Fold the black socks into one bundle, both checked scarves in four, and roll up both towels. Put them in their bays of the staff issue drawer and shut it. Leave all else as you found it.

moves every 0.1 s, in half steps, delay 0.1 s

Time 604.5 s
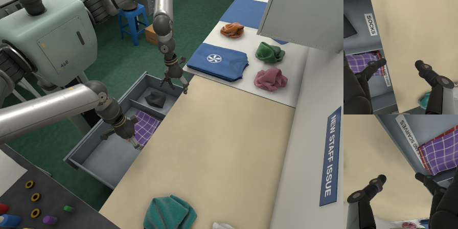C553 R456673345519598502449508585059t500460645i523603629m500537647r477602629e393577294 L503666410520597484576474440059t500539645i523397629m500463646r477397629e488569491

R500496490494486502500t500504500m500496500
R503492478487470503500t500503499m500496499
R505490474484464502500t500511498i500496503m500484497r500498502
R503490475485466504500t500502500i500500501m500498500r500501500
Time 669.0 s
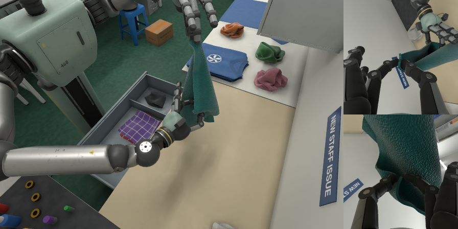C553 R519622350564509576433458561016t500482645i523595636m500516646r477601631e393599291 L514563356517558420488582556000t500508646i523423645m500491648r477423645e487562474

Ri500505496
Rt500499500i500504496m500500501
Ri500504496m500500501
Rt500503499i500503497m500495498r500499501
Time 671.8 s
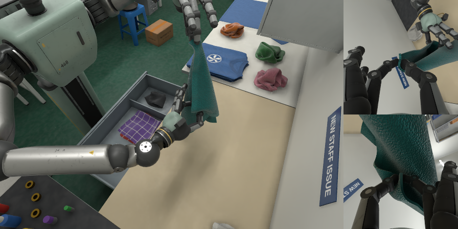C553 R519622350564509576433458561000t500489643i523589640m500507643r477582644e393599291 L514563356517558420488582556000t500508646i523423645m500491648r477423645e487562474

hold
hold
hold
hold
hold
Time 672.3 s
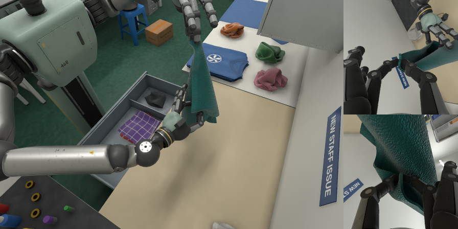C553 R519622350564509576433458561000t500489643i523589640m500507643r477582644e393599291 L514563356517558420488582556000t500508646i523423645m500491648r477423645e487562474

hold
hold
hold
R493490490491500500500 L502496508498496505500
R485480481480500501500 L506494515497492511500
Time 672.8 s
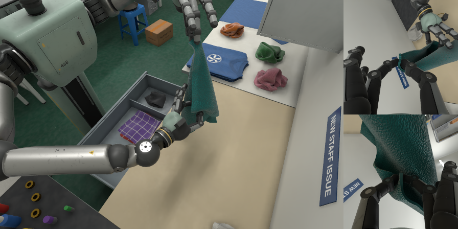C553 R519622349564510576433459562000t500489643i523589640m500507643r477582644e393599291 L514563356517558420488582556000t500508646i523423645m500491648r477423645e487562474

R483474477476502502500 L507494517496490514500
R484476479476500502500 L507494517496488514500e498498513
R486476478477500503500 L508496516496488514500e496494514
R488476477476500502500 L510494515496490514500e497494511
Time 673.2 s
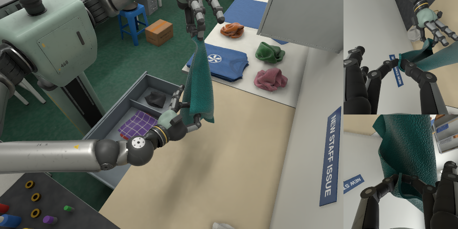C553 R516618344565523573434469568000t500489643i523589640m500507643r477582644e389590290 L516562359518557420475582552000t500508646i523423645m500491648r477423645e487562477

R487474480476500502500 L512496514496490514500
R488474482477500503500 L512496514496490514500
R490474481477500503500 L512500514496490514500
R490474481478500501500 L512498514496490514500
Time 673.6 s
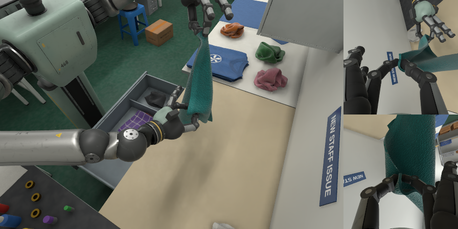C553 R514613339564536567434481573000t500489643i523589640m500507643r477582644e386579290 L519562362517556419463580548000t500508646i523423645m500491648r477423645e487562479

R491474482478502501500e498452513 L514498513496490514500
R491472482476502502500 L513498511498490513500
R492470484476500502500 L513500511498488513500
R493470483477500503500 L513502511495488512500
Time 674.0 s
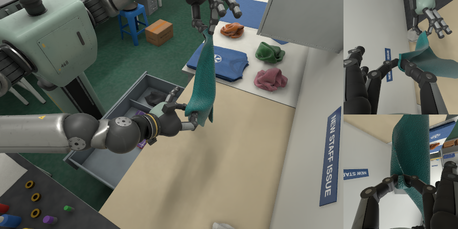C553 R512608334565548559435494576000t500489643i523589640m500507643r477582644e384569292 L523562364518556419452576543000t500508646i523423645m500491648r477423645e487563480

R495468482477500503500 L517506511495490512500
R495468482476500502500 L522508511496490514500
R497466481478500501500 L524512510496490514500
R496466480478502501500 L523514508496490514500
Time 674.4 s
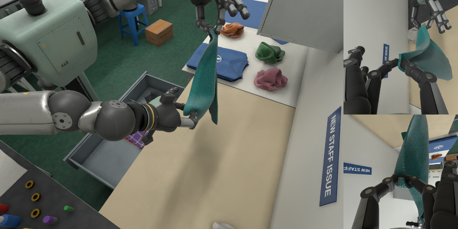C553 R511602329564558550435506576000t500489643i523589640m500507643r477582644e384559296 L527564366519556419441572536000t500508646i523423645m500491648r477423645e488565481

R499466480476502502500 L522516507496490514500
R501466481476500502500 L523516506498490513500
R503468485477500503500 L523518506498488513500
R503472485477502503500 L524520503496488514500
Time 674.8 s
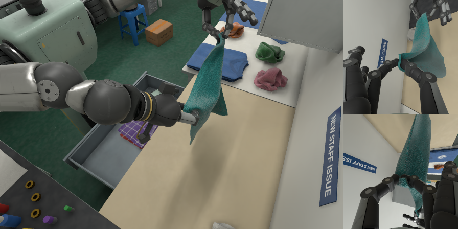C553 R512595324564566539435518574000t500489643i523589640m500507643r477582644e385551301 L533568367519556419432567529000t500508646i523423645m500491648r477423645e489567481

R504476486476502502500 L523518501496490514500
R506480490478500501500 L520516499495490512500
R509482491476500502500e525482530 L517518498496490514500
R510482490476502502500e529488530 L519520497496490514500
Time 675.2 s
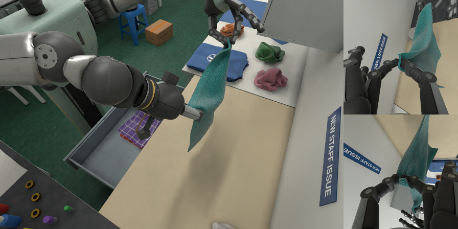C553 R514591321563573527435530570000t500489643i523589640m500507643r477582644e387543308 L539572367520555419423560521000t500508646i523423645m500491648r477423645e490570480

R511484492476502502500e530490531 L519520497496490514500
R512486493476500502500e531488533 L519522497496488514500
R514486492476500502500e534490534 L518520495498488513500
R515488490476502502500e537496535 L520522494498490513500
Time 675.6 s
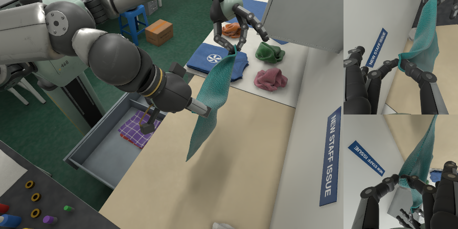C553 R517588319562577512435542564000t500489643i523589640m500507643r477582644e392540314 L543577366521555419415552513000t500508646i523423645m500491648r477423645e491573478

R517492489476502502500 L519524492496490514500
R518492488476502502500 L519526492496488514500
R519492490476502502500t500520490e539504536 L519526492496488514500
R518494491479500502500e541512530 L517524493495490512500
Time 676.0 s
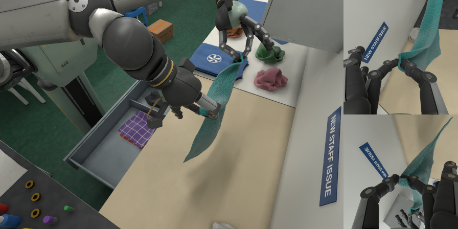C553 R522586316561579498435552556000t500489643i523589640m500506643r477582644e398538322 L548583364522555419410543505000t500508646i523423645m500491648r477423645e492576476

R510498493487500500500e528510519 L509514495497494506500
Re514506509
hold
R494496501
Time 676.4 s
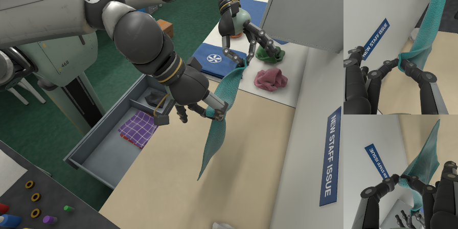C553 R524586314561579491435556551000t500489643i523589640m500507643r477582644e402539325 L551586364522555419408539501000t500508646i523423645m500491648r477423645e492578475

hold
hold
L497500499
R497500499 L496498497
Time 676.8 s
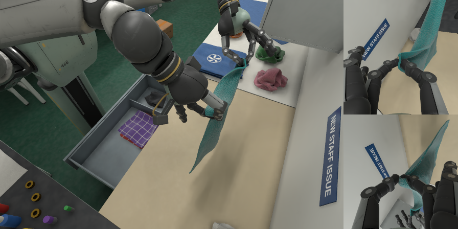C553 R524585315561579491435556552000t500489643i523589640m500507643r477582644e402539325 L551586364522555419408539501000t500508646i523423645m500491648r477423645e492578475

hold
hold
L496498500
hold
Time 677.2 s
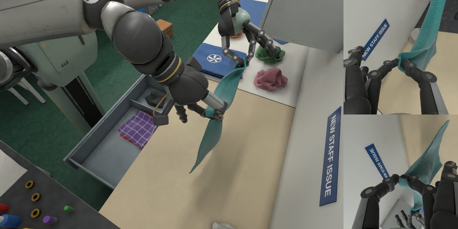C553 R524586314561579491435556552000t500489643i523589640m500507643r477582644e402539325 L551586363522555419408539501000t500508646i523423645m500491648r477423645e492578474

hold
hold
hold
hold
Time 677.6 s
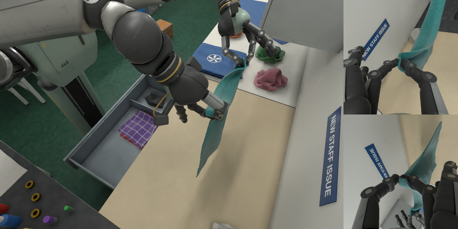C553 R524586314561579491435556552000t500489643i523589640m500507643r477582644e402539325 L551586363522555419408539501000t500508646i523423645m500491648r477423645e492578474

hold
hold
hold
hold
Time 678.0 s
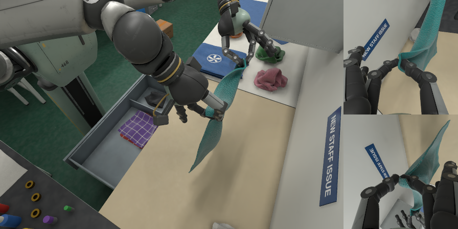C553 R524586314561579491435556552000t500489643i523589640m500507643r477582644e402539325 L551586363522555419408539501000t500508646i523423645m500491648r477423645e492578474

hold
hold
hold
hold
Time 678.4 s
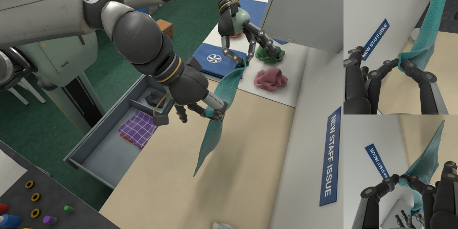C553 R524586314561579491435556552000t500489643i523589640m500507643r477582644e402539325 L551586363522555419408539501000t500508646i523423645m500491648r477423645e492578474

hold
hold
hold
hold
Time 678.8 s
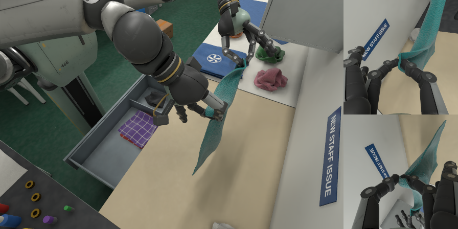C553 R524586314561579491435556552000t500489643i523589640m500507643r477582644e402539325 L551586363522555419408539501000t500508646i523423645m500491648r477423645e492578474

hold
hold
hold
hold
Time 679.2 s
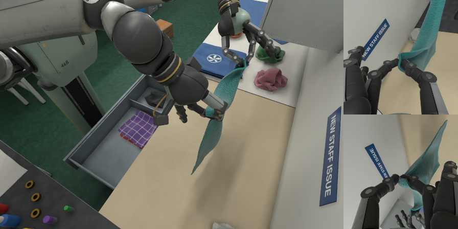C553 R524586314561579491435556552000t500489643i523589640m500507643r477582644e402539325 L551586363522555419408539501000t500508646i523423645m500491648r477423645e492578474

hold
hold
hold
hold
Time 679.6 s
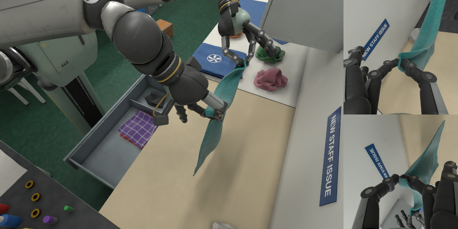C553 R524586314561579491435556552000t500489643i523589640m500507643r477582644e402539325 L551586363522555419408539501000t500508646i523423645m500491648r477423645e492578474

hold
hold
hold
hold
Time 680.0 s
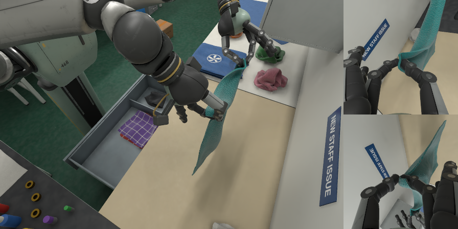C553 R524586314561579491435556552000t500489643i523589640m500507643r477582644e402539325 L551586363522555419408539501000t500508646i523423645m500491648r477423645e492578474

hold
hold
hold
hold
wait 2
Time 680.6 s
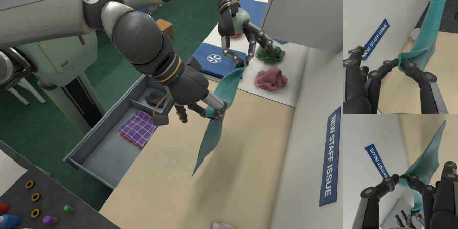C553 R524586314561579491435556552000t500489643i523589640m500507643r477582644e402539325 L551586363522555419408539501000t500508646i523423645m500491648r477423645e492578474

hold
hold
hold
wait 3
R515504490496502497500 L515504490501496497500
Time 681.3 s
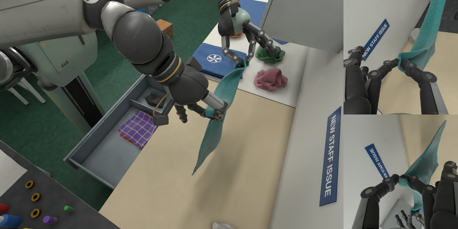C553 R524586314561579491435556552000t500489643i523589640m500507643r477582644e402539325 L551586363522555419408539501000t500508646i523423645m500491648r477423645e492578474

R534510479494504492500 L534510479501494493500
R541516476492504489500 L541514476502492490500
R539514475490504490500e531538499 L540514477502490490500
R534514479490504490500 L533510478501490488500
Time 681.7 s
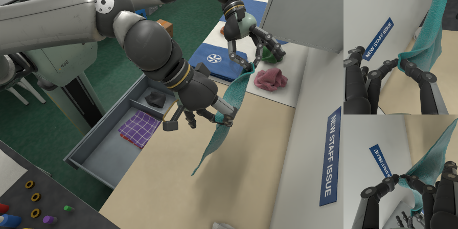C553 R531588311565575487439561551000t500489643i523589640m500507643r477582644e407542327 L557588360528554421410543498000t500508646i523423645m500491648r477423645e492578469

R531512481492504489500 L531510481501492488500
R527510483492502489500 L528510485501492488500
R526510484492502489500 L526510484501490488500
R522514486490504490500 L523512483502492490500
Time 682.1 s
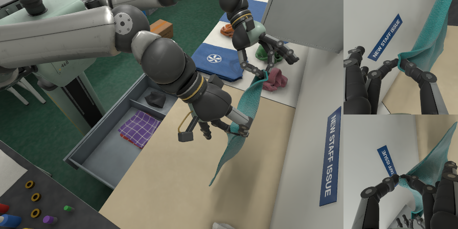C553 R539590306570569481445569547000t500489643i523589640m500507643r477582644e412548326 L565591355537552423414550492000t500508646i523423645m500491648r477423645e492578464

R520514487490504490500 L521514484500492491500
R518512488 L519512490499494494500
R518512491498500496500 L516512492t500475485
R518510491 L516510492
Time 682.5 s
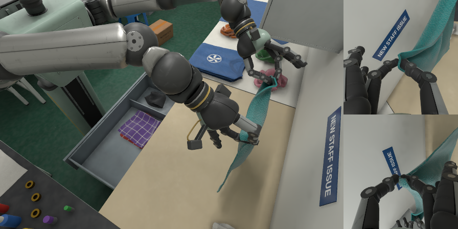C553 R545594303573563476450575544000t500489643i523589640m500507643r477582644e415552327 L571594352544550425417555488000t500508646i523423645m500491648r477423645e492580461

R514512488 L515510490
R513512491 L513510491
R510514493 L510510493
R504514495 L504512495
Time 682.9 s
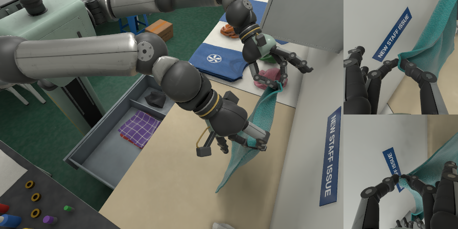C553 R549597301574563476451575544000t500489643i523589640m500507643r477582644e419556329 L575597350544550425418555488000t500508646i523423645m500491648r477423645e491580455

R501516497 L502514499
R493518499 L493520504
R485520506e498514483 L486524508e505514518
R476524510 L477528512
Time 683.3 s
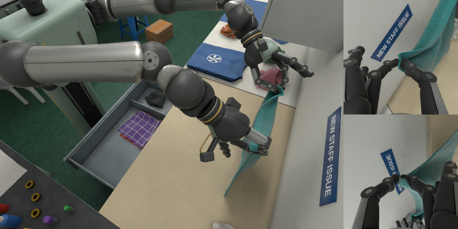C553 R550600300574563476451575544000t500489643i523589640m500506643r477582644e420559329 L576600349545550425418555488000t500508646i523423645m500491648r477423645e491582454

R469530514 L470526516
R466530516 L466532518
R466528518 L466532518
R468528517501500502500 L467530515
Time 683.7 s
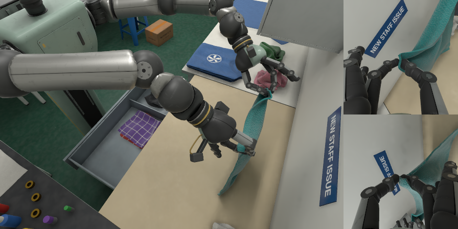C553 R545607303574563475451575544000t500489643i523589640m500506643r477582644e415558321 L571607352545550426418556487000t500508646i523423645m500491648r477423645e493588465

R469530514502500504500 L470530516501502502500
R471530513502498504500 L470530516502504504500
R469530514503498505500 L470530516
R468530517503500505500 L467532515499502503500
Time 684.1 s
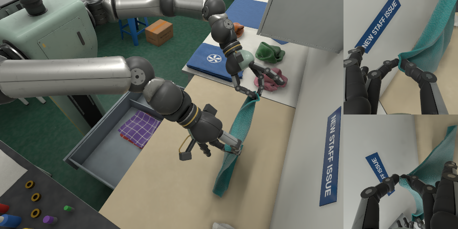C553 R539614306573564476450574545000t500489643i523589640m500507643r477582644e410558316 L565614356543550425417555489000t500508646i523423645m500491648r477423645e494593472

R468528517502500504500 L468530517499504503500
R468530517500498504500 L469530519
R467532515501498506500 L466530518502502504500
R467532515503498505500 L466530516502502504500
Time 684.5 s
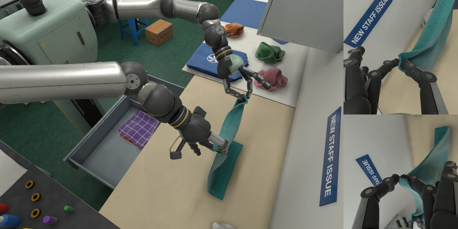C553 R532621310571567478447572545000t500489643i523589640m500507643r477582644e407558313 L559621359541551424416553490000t500508646i523423645m500491648r477423645e494598479

R466530518503498505500 L468532517499504503500
R466530518e494502494 L468532517499504503500e493514524
R466530518502500504500 L466532518
R466532518503500505500 L465530519501502502500
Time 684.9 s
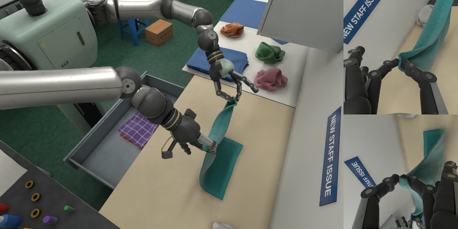C553 R526628313568570479444569546000t500489643i523589640m500507643r477582644e405558310 L552629363538552424415551492000t500508646i523423645m500491648r477423645e493602486

R466532516503498505500 L466532518502502504500
R466532516503498505500 L466532518502502504500
R467530515 L467532515499502503500
R467532515500500504500 L468532517499502503500
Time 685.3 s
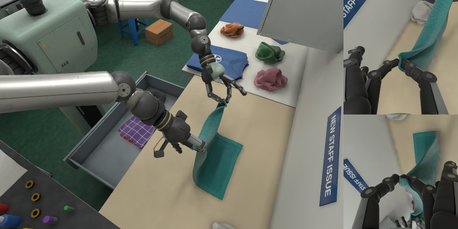C553 R519636317566573481441566547000t500489643i523589640m500507643r477582644e402559307 L545636367536553424413550494000t500508646i523423645m500491648r477423645e491606492

R468532517501498506500 L466532518501504502500
R468530517503498505500 L468530517501504502500
R468532517503500505500 L467532515502504504500
R467532515503500505500 L468530517
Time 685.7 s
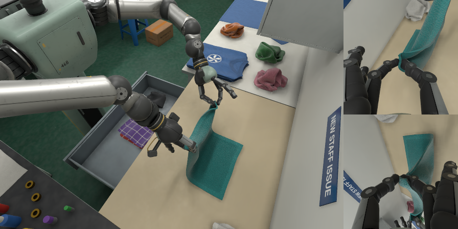C553 R512643321563575482438563547000t500489643i523589640m500507643r477582644e401561305 L539643371534554423413548496000t500508646i523423645m500491648r477423645e489609498

R468532517503498505500e501506497 L468532517500502504500e491508521
R470532516503498505500 L468532517e492506518
R470530516503498505500 L468532517501504502500
R467532515501498506500 L468534517501504502500
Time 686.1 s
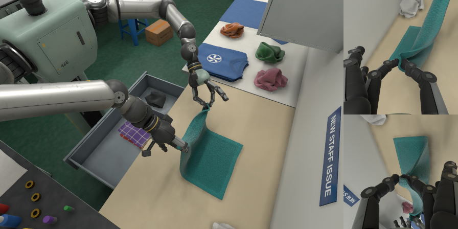C553 R506650324560578484436560548000t500489643i523589640m500507643r477582644e400562304 L532651374531555423411546497000t500508646i523423645m500491648r477423645e487611503

R467532515500498504500 L468532517500502504500
R468532517503500505500 L466534516500502504500
R468534517503500505500 L468534517501502502500
R468532517503498505500 L468532517501504502500
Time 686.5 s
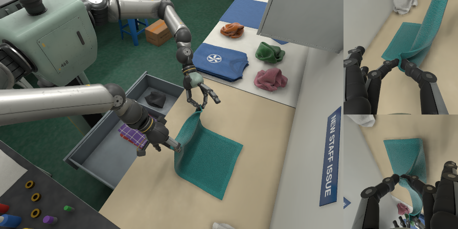C553 R499658327557581486433556548000t500489643i523589640m500507643r477582644e400565302 L526658378528556422410544499000t500508646i523423645m500491648r477423645e484614507

R467532515503498505500 L468532517
R469532514503500505500 L467530515499502503500
R468534517503498505500 L468534517500502504500
R468532517502498504500e508510502 L468532517502504504500
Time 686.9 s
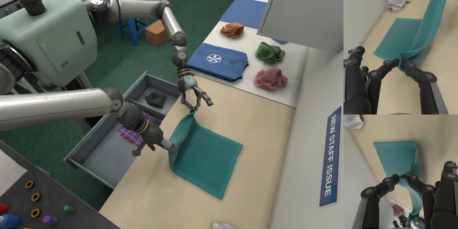C553 R492666331554583488430552549000t500489643i523589640m500507643r477582644e400568301 L519666381526557422410543501000t500508646i523423645m500491648r477423645e481617511

R470530516500500504500e504508500 L470530516
R482516509502500504500e505508502 L480518509
R492506502
R497500499500500500500
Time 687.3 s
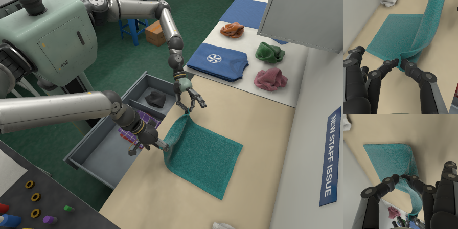C553 R487672334551585489428550549000t500489643i523589640m500507643r477582644e401569301 L514672384524558422409541503000t500508646i523423645m500491648r477423645e479618514

hold
hold
hold
R497496499
hold
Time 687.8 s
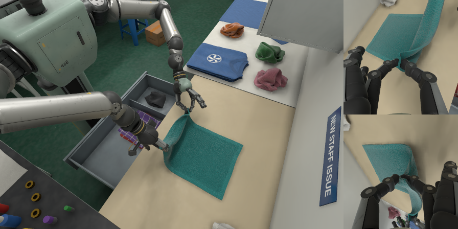C553 R487672334551585489428550549000t500489643i523589640m500507643r477582644e401569301 L514672384524558422409541503000t500508646i523423645m500491648r477423645e479618514

hold
hold
R480498506501498506500 L481498508500504504500
R460498510504498512500 L464500517502508508500
R454498511504498512500 L458500520505510509500
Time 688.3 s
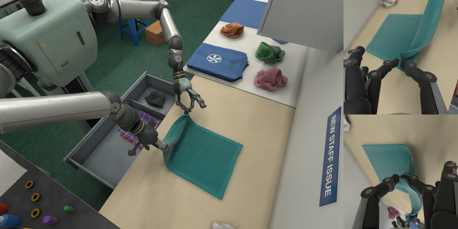C553 R485672334550586490427548549000t500489643i523589640m500507643r477582644e400569301 L512672385522558422408540504000t500508646i523423645m500491648r477423645e479618515

R457500509504498512500 L459500517505510509500e499484507
R462504509505498513500 L465502514505510509500
R466506509506498515500 L470502512505510509500
R472504506505498513500 L474504511506510511500
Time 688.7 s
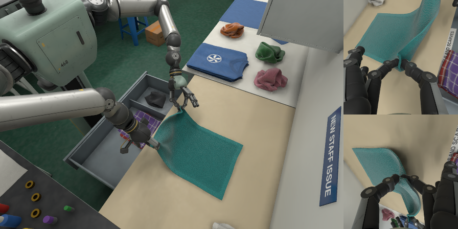C553 R476672337542591493422540549000t500489643i523589640m500507643r477582644e398567299 L504673389513562422407534512000t500508646i523423645m500491648r477423645e478615518

R477502503503498514500 L480502509505510509500
R483504502503498514500 L485504506506510508500
R489506501505498513500 L490506503506510508500
R494508497504498512500 L494506501504510507500
